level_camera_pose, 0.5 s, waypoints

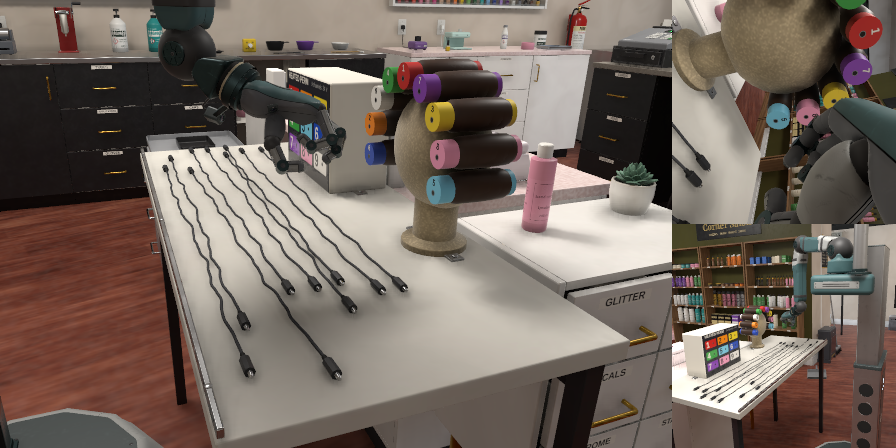R -25 206 735, 35 80 -49, 94 -25 25, 14, tips 17 27 107, 17 67 107, 6 44 75. Camera 370, 1 36 93, 100 -2 0
R494552434535580451594475525014t500500500i500500500m500500500

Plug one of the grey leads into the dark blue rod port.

R507586410525574437594496533014
